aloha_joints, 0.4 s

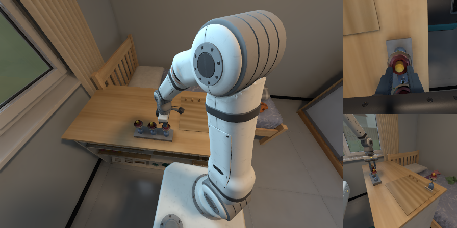R joints -41 19 126 -1 35 130, 371 264 167, 1 -1 -100, -100 -2 -1, 26. Torso joints 533. Base. Camera -3 163 757, 60 11 -79, 17 -98 0
[-0.708, 0.324, 2.201, -0.013, 0.616, 2.270, 0.24, 0.533, 0.000, 0.000, 0.000]

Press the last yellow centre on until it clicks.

[-0.708, 0.345, 2.207, -0.014, 0.589, 2.271, 0.24, 0.533, 0.000, 0.000, 0.000]
